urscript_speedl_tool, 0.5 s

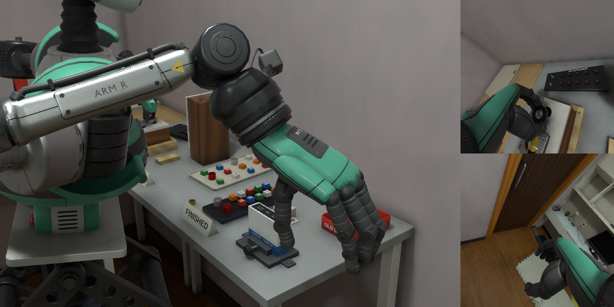R 88 302 470, 1 100 -1, 92 -1 -40, 60, tips 15 9 124, 21 84 125, 4 84 125, -12 85 122, -27 87 109. L -281 529 1615, 1 100 1, -8 2 -100, 32, tips 15 -24 124, 24 -70 125, 5 -71 125, -10 -43 56, -22 -41 51. Base. Camera 645, -1 39 92, 100 3 0

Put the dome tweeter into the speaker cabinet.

speedl(in_tool([0.000, 0.000, 0.000, 0.00, 0.00, 0.00]), a=5) # right
rq_move(94) # right
set_thumb([0.000, 0.000, 0.000]) # right
set_index([0.000, 0.000, 0.000]) # right
set_middle([0.000, 0.000, 0.000]) # right
set_ring([0.000, 0.000, 0.000]) # right
set_little([0.000, 0.000, 0.000]) # right
speedl(in_tool([0.019, -0.013, 0.000, 0.00, 0.00, 0.00]), a=5) # left
rq_move(209) # left
set_thumb([0.000, 0.000, 0.000]) # left
set_index([0.000, 0.000, 0.000]) # left
set_middle([0.000, 0.000, 0.000]) # left
set_ring([0.000, 0.000, 0.000]) # left
set_little([0.000, 0.000, 0.000]) # left
set_base([0.000, 0.000, 0.000])
